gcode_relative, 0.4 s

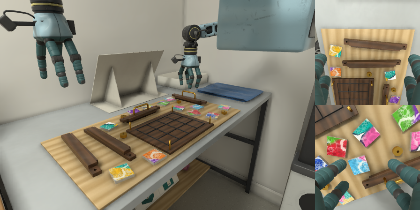R 408 -228 128, 0 0 -100, 91 -41 0, 58, tips 19 -37 131, 19 37 131, -19 37 131, -19 -37 131. L 395 330 249, 0 0 -100, 100 0 0, 112, tips 19 66 131, 19 -66 131, -19 -66 131, -19 66 131. Base. Camera -76 490 332, 65 -68 -34, -72 -69 -1

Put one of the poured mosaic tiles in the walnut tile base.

T1 G91 G1 X-26.6 Y-16.9 Z-42.8 A-0.1 B-0.1 C11.2 S58.1
